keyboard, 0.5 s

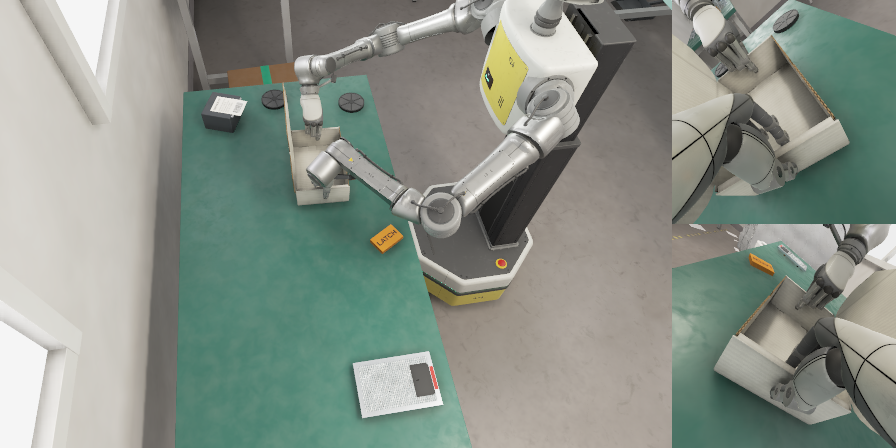R -54 1246 1169, 0 100 -10, 9 -10 -99, 0, tips 16 38 134, 18 57 133, 7 50 66, -11 46 60. L -22 1243 923, 1 99 -11, 15 -12 -98, 4, tips 16 -37 133, 23 -65 134, 7 -48 69, -11 -46 62. Base. Camera 1296, 1 84 54, 100 -1 0

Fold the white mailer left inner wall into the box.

R> thumb -1 1 0 L> x4 thumb 1 -4 -2 index 0 1 0 middle 0 0 -1
